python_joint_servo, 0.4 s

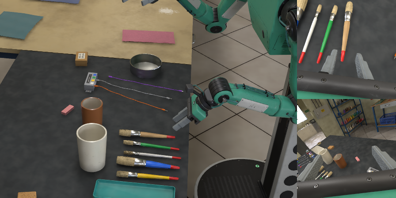R joints 15 29 -4 127 -124 52 3, 596 -197 1214, 77 62 -14, 59 -78 -23, 110. L joints -15 -9 6 130 6 -74 161, 468 235 928, 66 -10 -74, -16 -99 -1, 41. Torso joints 776. Camera 776 1639 2038, -11 -81 -58, -99 11 5
right.servo_j([0.262, 0.510, -0.067, 2.210, -2.160, 0.915, 0.053])
right.gripper.move(0.110)
left.servo_j([-0.257, -0.153, 0.107, 2.274, 0.108, -1.297, 2.805])
left.gripper.move(0.041)
torso.move(0.776)

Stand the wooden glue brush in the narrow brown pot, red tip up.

left.servo_j([-0.252, -0.160, 0.121, 2.228, 0.116, -1.258, 2.802])
